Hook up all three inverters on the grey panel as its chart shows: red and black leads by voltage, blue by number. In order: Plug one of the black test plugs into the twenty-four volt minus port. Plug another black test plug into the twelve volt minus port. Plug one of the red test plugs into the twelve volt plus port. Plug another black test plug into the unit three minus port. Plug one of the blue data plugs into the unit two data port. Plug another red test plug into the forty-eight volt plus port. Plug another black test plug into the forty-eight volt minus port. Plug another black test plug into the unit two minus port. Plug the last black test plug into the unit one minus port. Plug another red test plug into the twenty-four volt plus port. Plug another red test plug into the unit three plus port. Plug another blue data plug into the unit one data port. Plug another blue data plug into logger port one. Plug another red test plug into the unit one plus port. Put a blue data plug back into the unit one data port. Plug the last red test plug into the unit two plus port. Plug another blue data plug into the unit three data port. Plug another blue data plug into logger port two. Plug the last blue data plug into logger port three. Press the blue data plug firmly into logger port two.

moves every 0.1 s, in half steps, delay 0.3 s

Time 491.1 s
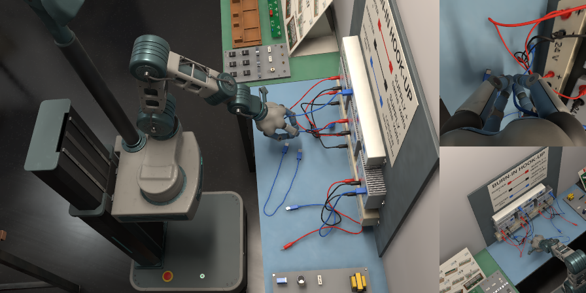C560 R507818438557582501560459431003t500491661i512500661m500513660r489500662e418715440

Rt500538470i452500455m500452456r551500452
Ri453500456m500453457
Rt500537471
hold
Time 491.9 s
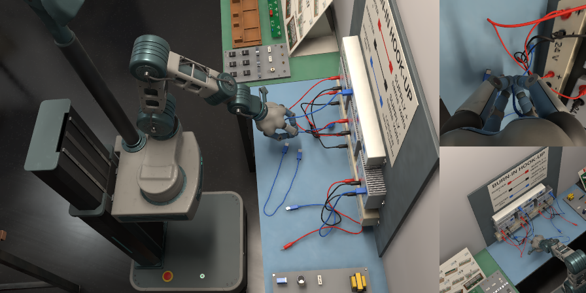C560 R507818438557582501560459431000t500492660i510500659m500510659r491500661e418715440

R496452502
R493444502
R493440502
R492438503
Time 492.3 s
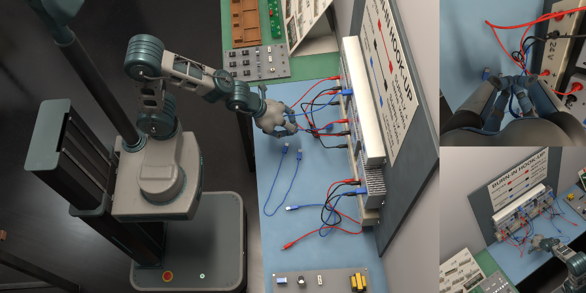C560 R506812438557582501560459431000t500492660i510500659m500510659r491500661e412714441

R492436503
R489434503500498503500
R486434503500498506500e466494502
R482438502500500506500e468496503
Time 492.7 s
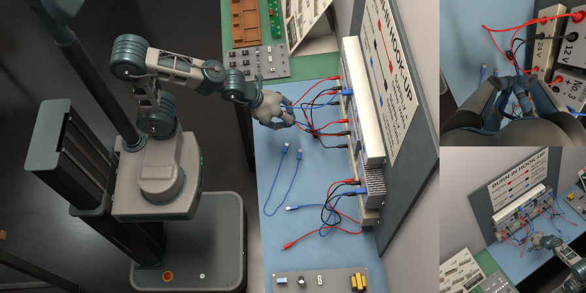C560 R505799439557582501560459431000t500492660i510500659m500510659r491500661e402713441

R477446501499500507500e470498503
R469460501499500510500e475502501
R466472502499500513500e477502501
R472486501501500511500e487500499
